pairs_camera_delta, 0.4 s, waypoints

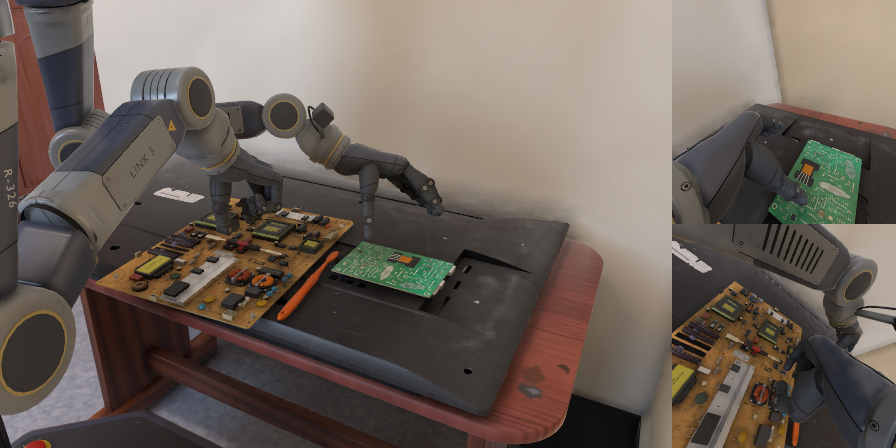R -129 8 783, -1 90 43, 52 -37 77, 7, tips 17 31 106, 18 63 108, 7 43 74, -10 40 66, -21 39 59. L 102 -6 845, 34 94 -3, -92 33 -23, 96, tips 15 12 123, 21 -106 124, 4 -106 125, -13 -107 122, -28 -104 102. Camera 454, 0 -91 -42

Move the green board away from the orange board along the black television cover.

R: position x=+23 y=+37 z=-156 rotation rx=-0.4 ry=+11.6 rz=+5.5 grip=+1 thumb thumb_x=+0 thumb_y=+0 thumb_z=+0 index index_x=+0 index_y=+0 index_z=+0 middle middle_x=+0 middle_y=+0 middle_z=+0 ring ring_x=+0 ring_y=+0 ring_z=-1 little little_x=+0 little_y=+0 little_z=+0 | L: position x=-12 y=+30 z=-32 rotation rx=+3.6 ry=-28.5 rz=-0.5 thumb thumb_x=+0 thumb_y=+1 thumb_z=+0
